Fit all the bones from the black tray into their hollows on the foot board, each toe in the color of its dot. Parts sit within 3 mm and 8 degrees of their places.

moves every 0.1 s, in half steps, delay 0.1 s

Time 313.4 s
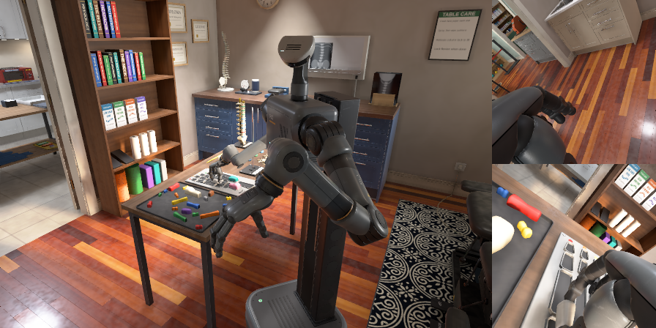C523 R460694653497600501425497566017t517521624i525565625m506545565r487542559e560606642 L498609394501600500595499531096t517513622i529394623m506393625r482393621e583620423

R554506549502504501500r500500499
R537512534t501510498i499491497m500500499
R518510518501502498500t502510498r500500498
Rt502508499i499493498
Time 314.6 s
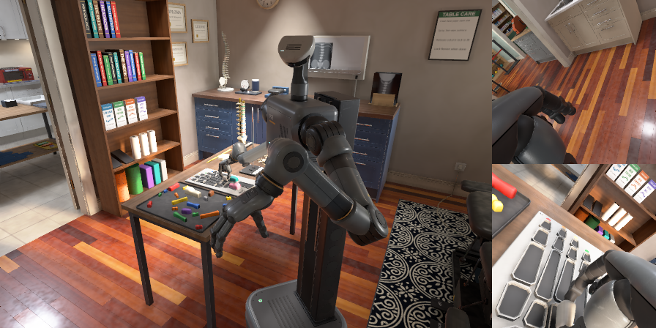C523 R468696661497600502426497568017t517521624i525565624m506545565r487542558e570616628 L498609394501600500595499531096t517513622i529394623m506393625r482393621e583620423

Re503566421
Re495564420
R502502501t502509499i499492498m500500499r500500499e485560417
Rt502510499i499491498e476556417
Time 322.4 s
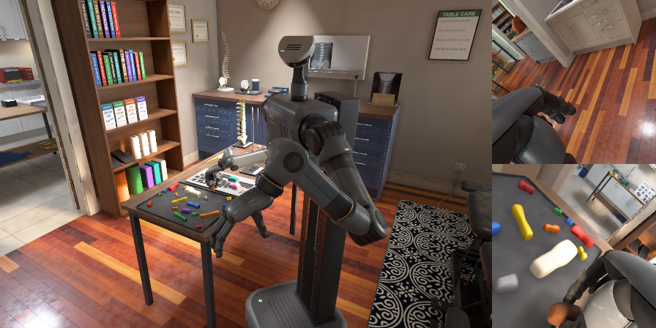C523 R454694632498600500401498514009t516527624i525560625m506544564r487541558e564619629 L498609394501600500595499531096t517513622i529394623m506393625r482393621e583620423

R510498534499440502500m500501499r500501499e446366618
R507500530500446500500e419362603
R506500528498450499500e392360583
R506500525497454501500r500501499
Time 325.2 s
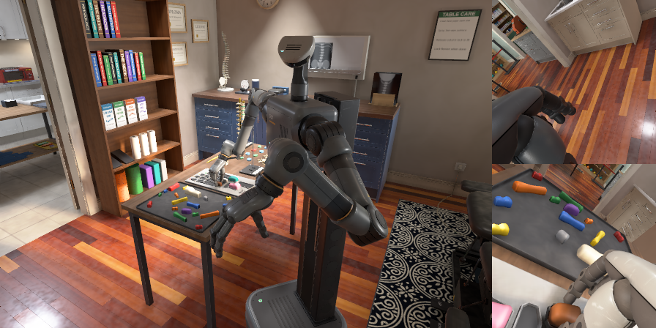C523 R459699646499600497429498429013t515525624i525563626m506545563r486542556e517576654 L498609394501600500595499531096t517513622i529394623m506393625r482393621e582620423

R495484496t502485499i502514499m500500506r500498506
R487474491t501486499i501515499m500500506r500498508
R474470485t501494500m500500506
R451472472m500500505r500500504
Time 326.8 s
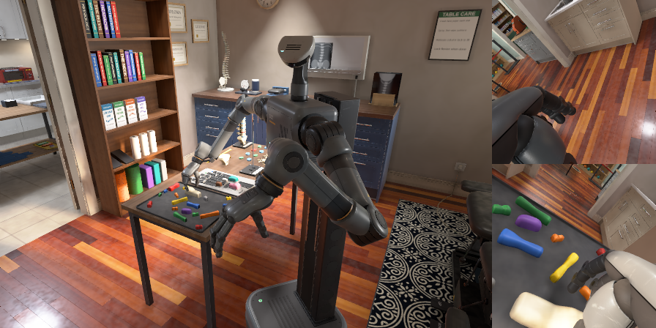C523 R424695625499600497429497430034t517512623i527580625m506544575r487540567e500585649 L498609394501600500595499531096t517513622i529394623m506393625r482393621e582620423

hold
hold
R501500503
hold
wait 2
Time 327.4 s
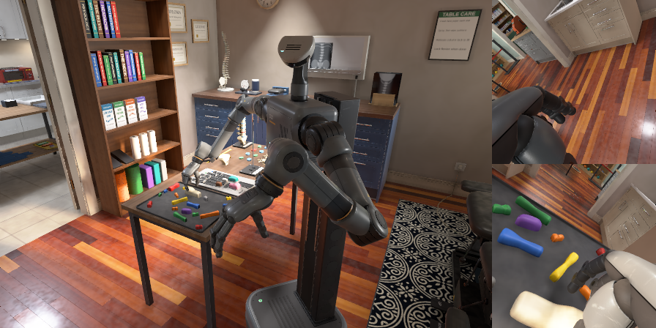C523 R424695626499600497429497430034t517512623i527580625m506544575r487540567e500585649 L498609394501600500595499531096t517513622i529394623m506393625r482393621e582620423

R500514500t500505500i500495500
R501526498
R501528498
R500522500t500504500i500496500
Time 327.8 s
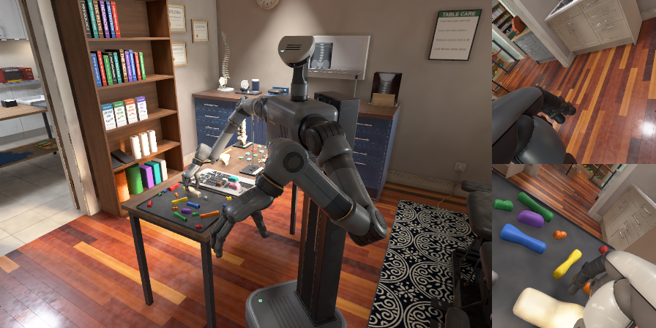C523 R424699626499600497429497430027t517516623i526576625m506544575r487540567e500588648 L498609394501600500595499531096t517513622i529394623m506393625r482393621e582620423

R499512502i500496500
R500504500t500503500i500496500
Rt500503500i500496500
Rt500504500i500496500
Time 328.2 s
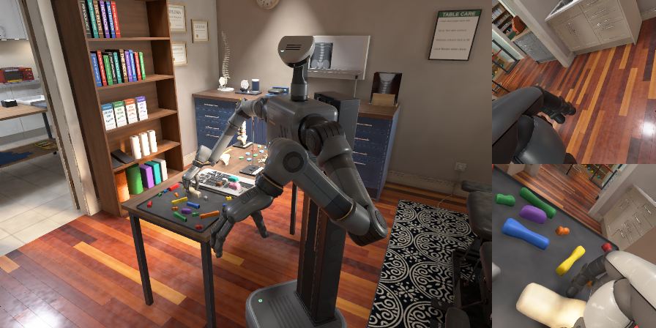C523 R424701626499600497429497430021t517520623i526571625m506544575r487540567e500590648 L498609394501600500595499531096t517513622i529394623m506393625r482393621e582620423

Rt500504500i500496500
Rt500499500i500501500
Rt500506499i499494499m500500499r500500499
Rt501514497i499487496m500500497r500500497
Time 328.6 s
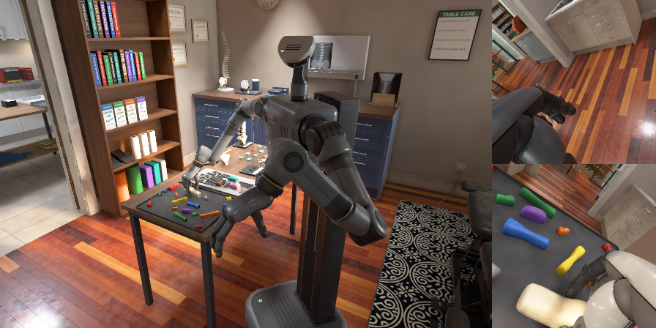C523 R424701626499600497429497430020t517521623i526570625m506544575r487540567e500590648 L498609394501600500595499531096t517513622i529394623m506393625r482393621e582620423

Rt502519495i499482494
Rm500500497r500500497
R500490500t503519496i498482495m500500497r500500497
R502480501500502500500m500500497r500500497
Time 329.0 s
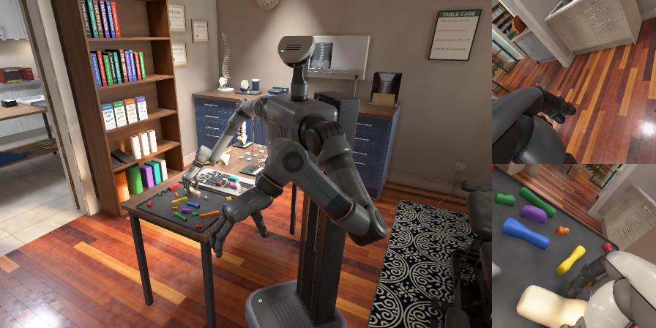C523 R424700626499600497429497430016t515523623i525568624m506544571r487540563e500589648 L498609394501600500595499531096t517513622i529394623m506393625r482393621e582620423

R505468503500506500500m500500497r500500497
R513458502500514500500m500500497r500500497
R520458505500524500500
R530466506500534500500t505519495m500500497r500501498
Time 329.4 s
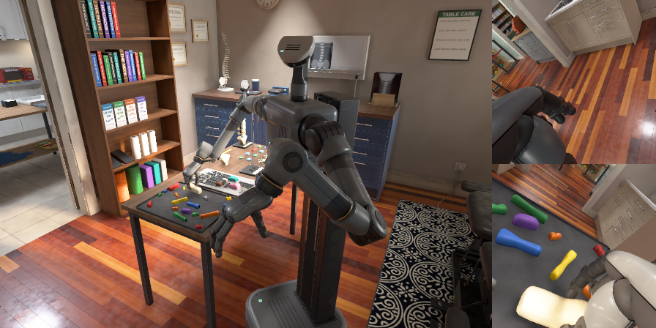C523 R426692627499600497422498438016t515523623i525568625m506544567r487540559e504581651 L498609394501600500595499531096t517513622i529394623m506393625r482393621e582620423

R535474506498538499500
R539482508499540497500m500500497r500501498
R538486510501544498500
R541488511501548498500e607544508
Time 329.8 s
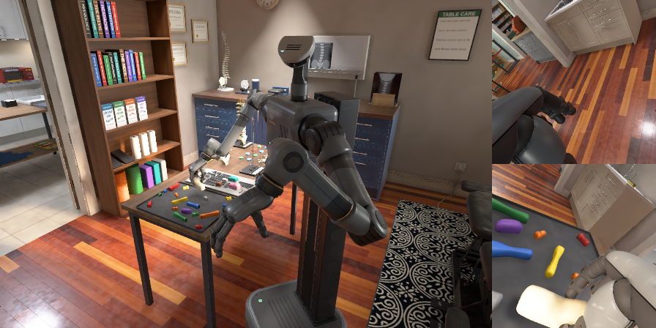C523 R434688628500600497407499464016t516523623i525568625m506544564r487541557e520581654 L498609394501600500595499531096t517513622i529394623m506393625r482393621e582620423

R550490516501558498500m500501499r500501499e625568495
R560494518503570499500e635584475
R564496520503576499500
R565498518503576499500
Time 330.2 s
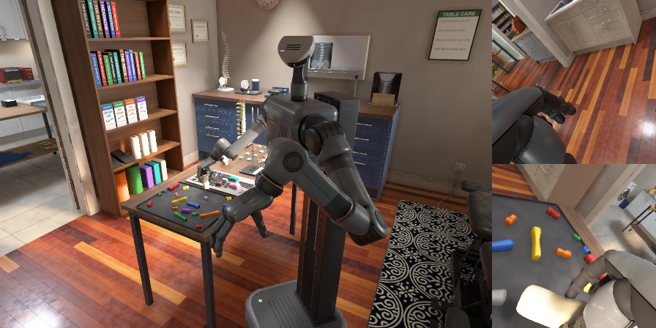C523 R447687632500600499401500514017t516523623i525568625m506545563r486542556e548597650 L498609394501600500595499531096t517513622i529394623m506393625r482393621e582620423

R563502517503576499500
R562502515503576499500e569566436
R560502514500576500500e551554441
R563502513500576500500e541550440
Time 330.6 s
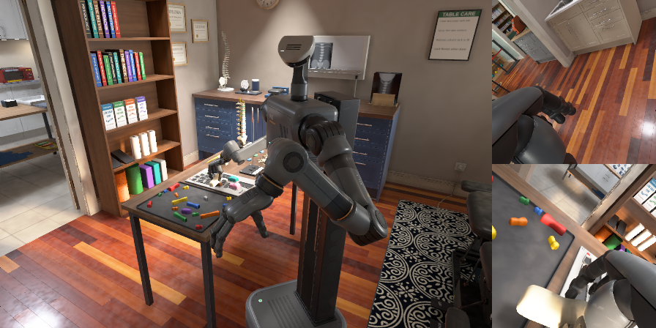C523 R461686636500600500424500565017t516523623i525568625m506545563r486542556e564611636 L498609394501600500595499531096t517513622i529394623m506393625r482393621e583620423

R563502513503576499500e530550439
R561502512503574499500e520548441
R561502512503576499500e513546442
R560500514503576499500e506544443
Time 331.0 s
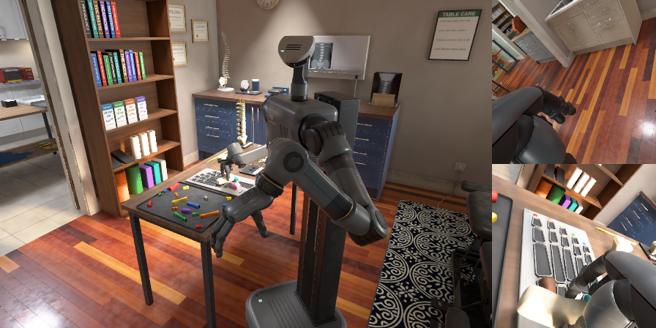C523 R475686640501600501472499596017t516523623i525568625m506545563r486542556e570620623 L498609394501600500595499531096t517513622i529394623m506393625r482393621e582620423

R558502513503574499500e499542444
R561504512502574501500e494540444
R560504514502576501500e491538446
R558508513503574499500e486532460
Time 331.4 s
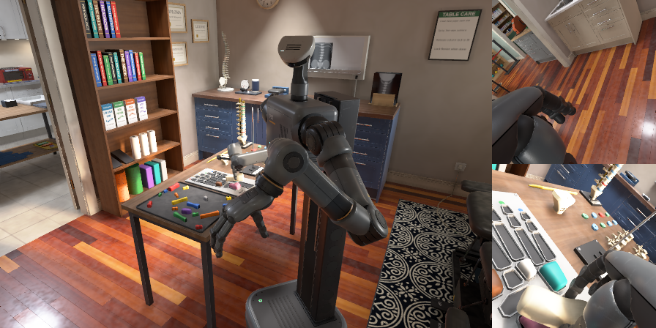C523 R489686644501600502529498596017t516523623i525568625m506545563r486542556e571628611 L498609394501600500595499531096t517513622i529394623m506393625r482393621e583620423

R553518510503570499500e486520480
R546528511502560501500e488508501
R531536509502542501500e489506504
R517536506500524500500e488510497
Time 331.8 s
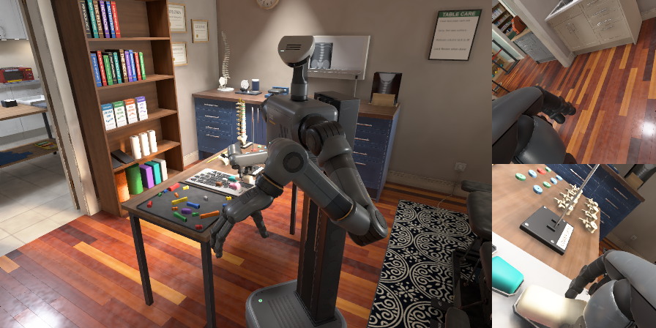C523 R500692646502600503567497574017t516524623i525568625m506545563r486542556e569631608 L498609394501600500595499531096t517513622i529394623m506393625r482393621e583620423

R506524501500510500500e491508496
Rt505518496i498481494
R498500499500500500500
hold
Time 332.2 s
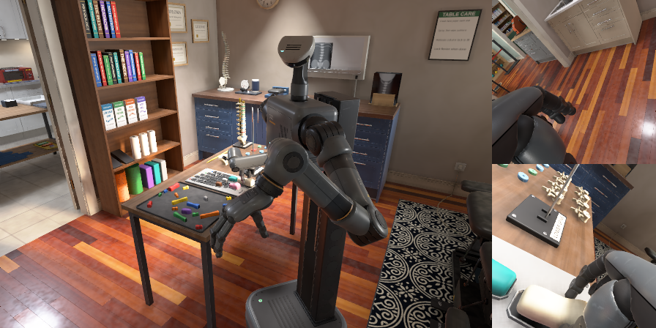C523 R501695647502600503570497571017t517523623i525568625m506545563r486542556e568632608 L498609394501600500595499531096t517513622i529394623m506393625r482393621e582620423

R498500499
R496502500503502499500
R496504500503504499500
R497506501503504499500
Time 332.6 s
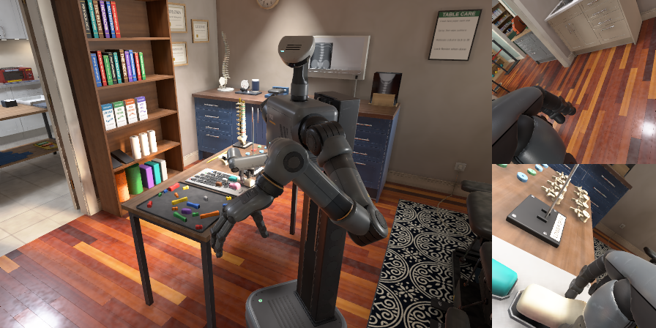C523 R500695647503600504571496570017t517523624i525568625m506545563r486542556e567633607 L498609394501600500595499531096t517513622i529394623m506393625r482393621e582620423

R500510500
R500514500
R500512500
R498506499
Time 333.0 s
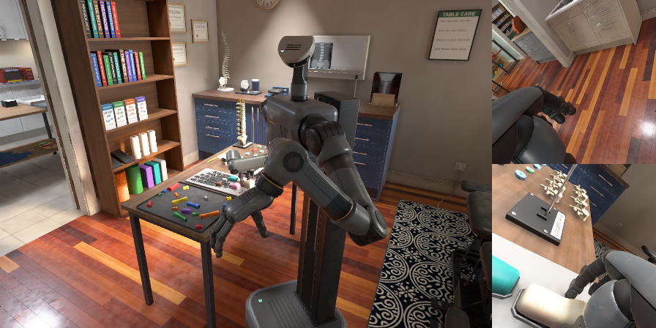C523 R500698647503600504572495569017t517523624i525568625m506545563r486542556e566633607 L498609394501600500595499531096t517513622i529394623m506393625r482393621e582620423

hold
R500502500
hold
Rt503515497i499486496
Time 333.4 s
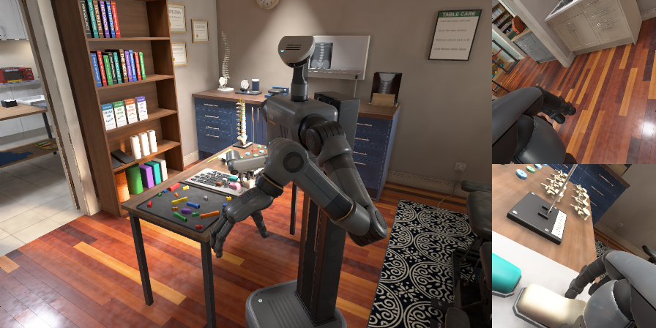C523 R500698647503600504572495569017t517523624i525568625m506545563r486542556e566633607 L498609394501600500595499531096t517513622i529394623m506393625r482393621e582620423

Rt501505499i500495499
Rt500499500i500501500
Rt500498500i500501500
Rt500498500i500501500
R500500500t500498500i500502500
R500498500t500495500i500505500m500500502r500499502
R500492500i500505500m500499506r500499505
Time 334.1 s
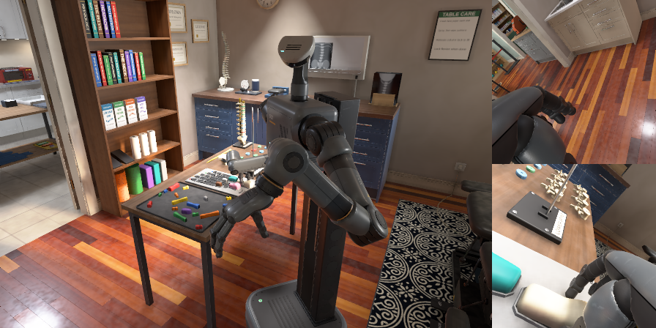C523 R500698647503600504572495569022t517520624i526571625m506545563r486542556e566633607 L498609394501600500595499531096t517513622i529394623m506393625r482393621e582620423

R500482500t500497500m500500506r500499505
R494472495500496500500m500500506r500499506
R482464487500490500500m500500505r500499505
R463468475500478500500m500499505r500499505e494494517
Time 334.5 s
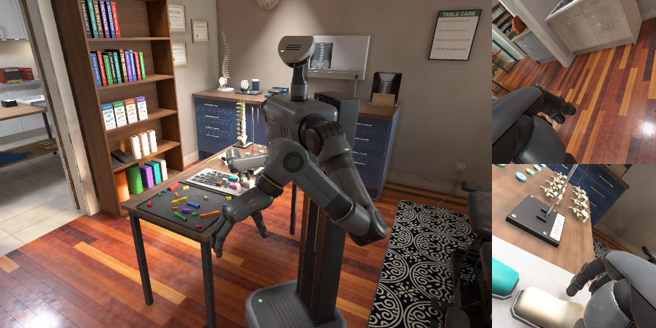C523 R499694646503600504571495571027t517516624i526576625m506545570r487541563e566633607 L498609394501600500595499531096t517513622i529394623m506393625r482393621e582620423

R445478462498466499500t500501500e486496524
R432490453498458499500e476502526
R422496446498452499500m500500501e466506528
R417498442500450500500e461506530
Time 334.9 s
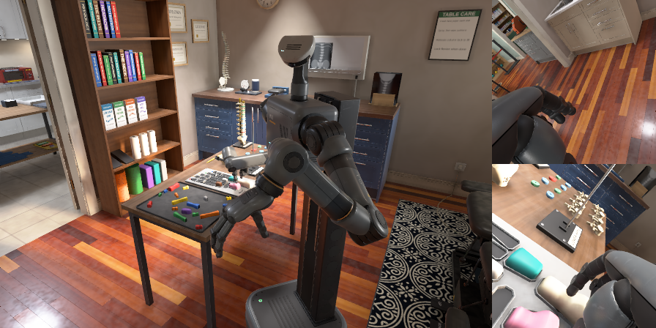C523 R487690637502600504550495587026t517517624i526576625m506544574r487540567e561633613 L498609394501600500595499531096t517513622i529394623m506393625r482393621e583620423

R417500442499450502500e455506527
R418500444497450501500e455506525
R418500444497450501500e450504525
R419500443499450502500e447504523
